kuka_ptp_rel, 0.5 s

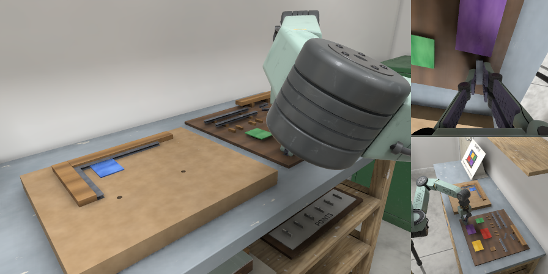R joints -81 104 70 132 67 95 23, 545 65 29, 0 0 -100, -98 -22 0, 11. Torso joints 597. Base. Camera 174 593 313, 73 -57 -39, -62 -78 -3

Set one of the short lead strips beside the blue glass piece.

PTP_REL {A1 -3.95, A2 3.89, A3 -6.60, A4 -4.26, A5 -3.03, A6 1.81, A7 -5.84}
GRIP(0.1)
